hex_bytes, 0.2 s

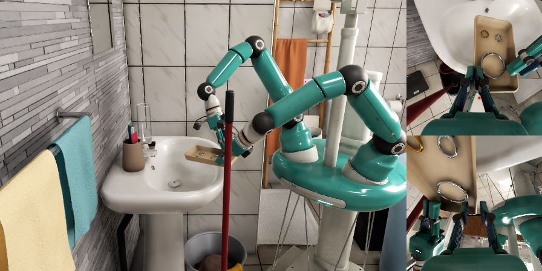R 94 490 1176, 34 88 -34, 42 18 89, 24. L 65 495 1073, -54 73 41, 42 -18 89, 3. Camera 604, 0 35 94, 100 -1 0

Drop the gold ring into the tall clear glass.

7E37C46CA821830897BFF800800800800800800FF9
